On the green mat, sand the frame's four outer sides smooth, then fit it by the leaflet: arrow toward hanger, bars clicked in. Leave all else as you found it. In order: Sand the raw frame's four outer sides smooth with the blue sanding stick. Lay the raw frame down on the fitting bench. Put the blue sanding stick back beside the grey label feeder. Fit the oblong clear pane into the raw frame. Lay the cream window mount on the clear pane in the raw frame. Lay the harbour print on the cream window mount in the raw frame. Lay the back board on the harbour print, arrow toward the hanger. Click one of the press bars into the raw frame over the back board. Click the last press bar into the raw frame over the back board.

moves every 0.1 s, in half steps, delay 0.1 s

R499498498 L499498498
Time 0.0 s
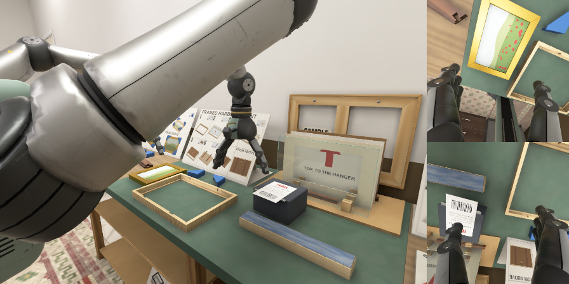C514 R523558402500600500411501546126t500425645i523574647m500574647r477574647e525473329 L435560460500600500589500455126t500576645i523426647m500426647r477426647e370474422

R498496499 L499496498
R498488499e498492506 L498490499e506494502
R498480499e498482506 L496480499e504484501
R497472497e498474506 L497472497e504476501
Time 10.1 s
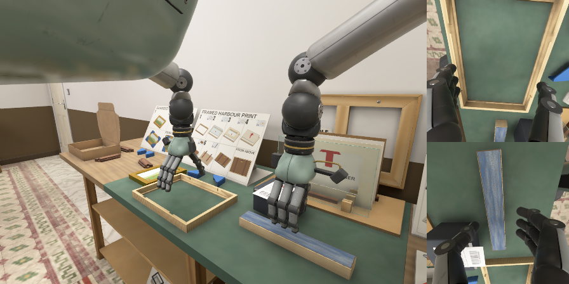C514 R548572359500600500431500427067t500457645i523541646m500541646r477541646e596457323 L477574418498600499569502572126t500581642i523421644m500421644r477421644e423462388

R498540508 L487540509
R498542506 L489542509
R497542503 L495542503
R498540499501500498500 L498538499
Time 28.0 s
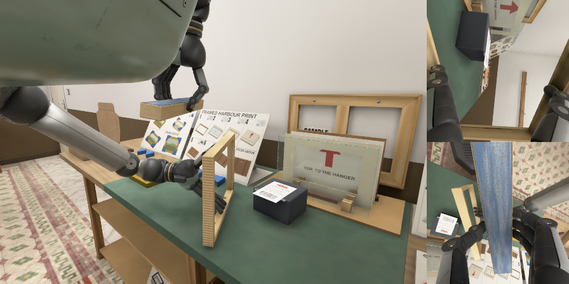C514 R485509381482598505405481524038t500473644i523530646m500530646r477530646e564439350 L510564395596503474504400503126t500589632i523406637m500406637r477406637e396507371

R523466571e488426484 L503420497437498517500t500536462i500484479m500483479r500479474
R526460581e477428487 L503420497414498523500t500536462i500484479m500483479r500479474
R528458581502500501500e472452496 L502434499401496525500t500536462i500484479m500483479r500479474
R525466572504500501500e474476503 L501462498397496524500t500536462i500484479m500483479r500479474
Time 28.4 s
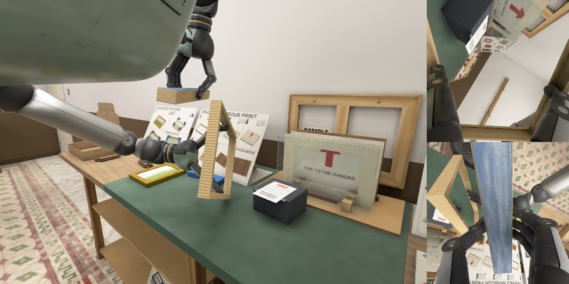C514 R490502397481598505405480524038t500473644i523530646m500530646r477530646e562424347 L510549395596503473517417553126t500589632i523406637m500406637r477406637e387501373

R520474554 L501496498397496524500t500536462i500484479m500483479r500479474
R523490534501502498500 L501524498410496522500t500536462i500484479m500483479r500479474
R540508520500502494500 L499542496424496519500t500536462i500484479m500483479r500479474
R559524513498500491500e496496499 L499546496446498513500t500536462i500484479m500483479r500479474
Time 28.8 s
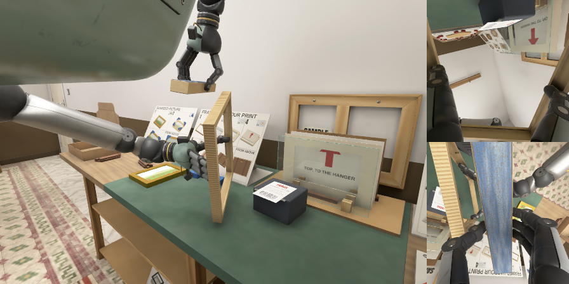C514 R495499409481598506405481525038t500474644i523530646m500530646r477530646e557420348 L510550395597501475524478594126t500589632i523406637m500406637r477406637e385505369

R578534517498500487500e492490498 L501540496469498507500t500536462i500484479m500483479r500479474
R583538514498500485500e496498501 L501524496486498504500t500536462i500484479m500483479r500479474
R571542498498500485500 L501510498495500503500t500536462i500484479m500483479r500479474
R553542490497500489500 Lt500536462i500484479m500483479r500479474
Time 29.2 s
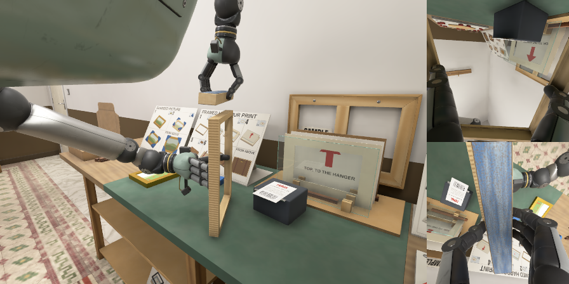C514 R511506412491600504404490525038t500474644i523530646m500530646r477530646e557419347 L510557395597501476524501597126t500589632i523406637m500406637r477406637e388510366

R528540491 Lt500536462i500484479m500483479r500479474
R510530495501500498500 L499498498t500536462i500484479m500483479r500479474
Lt500536462i500484479m500483479r500479474
R499506498 Lt500536462i500484479m500483479r500479474
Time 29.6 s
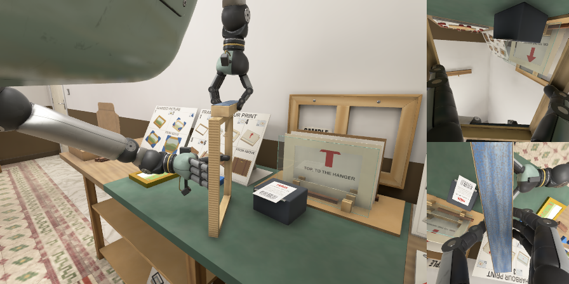C514 R517513411494600503403494525038t500474644i523530646m500530646r477530646e559423348 L510558395597502476524501597126t500589632i523406637m500406637r477406637e389510366

Lt500536462i500484479m500483479r500479474
Lt500535462i500484479m500483479r500479474
R493510473 Lt500536462i500484479m500483479r500479474
R481516428 Lt500536462i500484479m500483479r500479474
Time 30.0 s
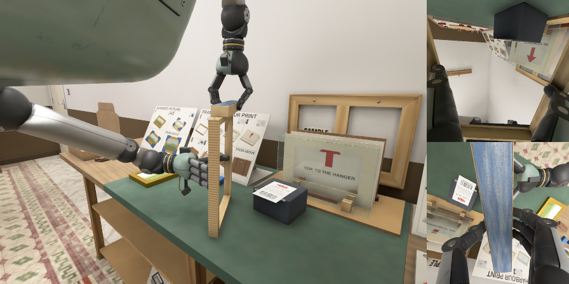C514 R516513411495600503403494525038t500474644i523530646m500530646r477530646e559423348 L510558395597501476524501597126t500589632i523406637m500406637r477406637e389510366

R473516392498500499500 Lt500536463i500484480m500484480r500479475
R471514379 Lt500536463i500484480m500484480r500479475
R471514379 Lt500536463i500484480m500484480r500479475
R470514381 Lt500536462i500484479m500484479r500479474
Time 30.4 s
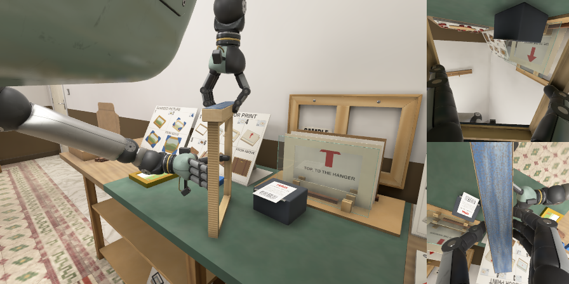C514 R511513391495600504403495525038t500474643i523530646m500530646r477530646e568422343 L510558395597501476524500597126t500589632i523406637m500406637r477406637e389510366

R481516428 Lt500536463i500484480m500484480r500479475
R506516516 Lt500536463i500484480m500484480r500479475
R522514581 Lt500536463i500484480m500484480r500479475
R530512611 Lt500535462i500483479m500483479r500479474
